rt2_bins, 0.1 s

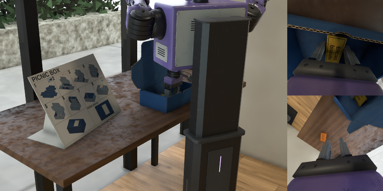R 450 -195 306, 0 -1 -100, 12 99 0, 30. L 299 -14 22, 8 4 -100, -45 89 0, 61. Base. Camera -1219 771 671, 87 -36 -35, -38 -92 0

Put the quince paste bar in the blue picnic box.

0 128 127 126 128 128 128 173 128 128 130 128 128 128 90 128 128 128
